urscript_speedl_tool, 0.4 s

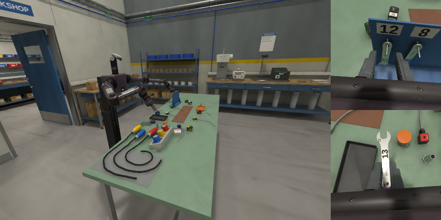R -126 500 1369, 57 82 -5, -9 0 -100, 13. L 156 518 2077, 68 65 -34, -45 0 -89, 34. Base. Camera 652, -1 35 94, 100 4 0

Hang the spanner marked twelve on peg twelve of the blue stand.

speedl(in_tool([0.000, 0.000, 0.001, 0.00, 0.00, 0.00]), a=5) # right
rq_move(255) # right
speedl(in_tool([-0.040, 0.007, -0.061, 0.00, -0.01, 0.01]), a=5) # left
rq_move(177) # left
set_base([0.000, 0.000, 0.000])
